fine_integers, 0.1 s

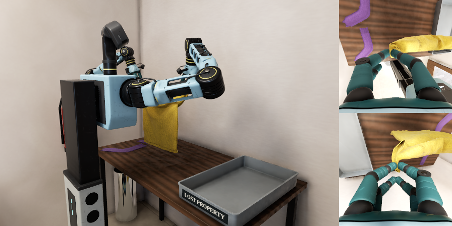R 391 -185 462, 19 26 -95, -4 97 26, 0, tips 18 -4 131, 19 11 132, -19 6 132, -19 -5 132. L 353 238 460, 18 -26 -95, -4 -97 26, 0, tips 19 -3 129, 19 -18 131, -19 -40 131, -19 37 131. Base. Camera -434 -1013 562, 63 75 -18, 77 -64 0
39065,-18518,46215,-245,29242,3903,0,1839,-424,13146,1857,1139,13155,-1857,588,13183,-1857,-466,13209,35298,23835,46010,28649,-189,2696,0,1880,-274,12919,1857,-1777,13106,-1857,-3983,13110,-1857,3691,13146,0,0,0

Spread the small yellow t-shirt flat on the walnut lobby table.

36512,-18622,46172,-308,29406,3901,0,1836,806,12517,1857,-704,12326,-1857,-1222,12187,-1857,1447,12162,32728,23632,45963,28666,-267,2482,52,1879,-951,12577,1857,-156,12484,-1857,-4042,13061,-1857,3728,13148,-3,-9,0
